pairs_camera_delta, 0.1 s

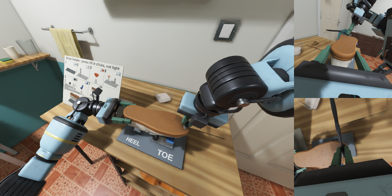R 142 84 364, -5 53 85, 91 38 -18, 12. L -66 63 433, 99 11 -12, -16 65 -74, 74. Base. Camera 466, 0 -77 -64

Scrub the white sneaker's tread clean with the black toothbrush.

R: position x=-10 y=+15 z=-15 rotation rx=-0.6 ry=-0.4 rz=+0.0 grip=-12 | L: position x=+1 y=+0 z=+2 rotation rx=-0.3 ry=-1.2 rz=-0.8 grip=-8 | base forward=+0 left=+0 turn_left=+0.0
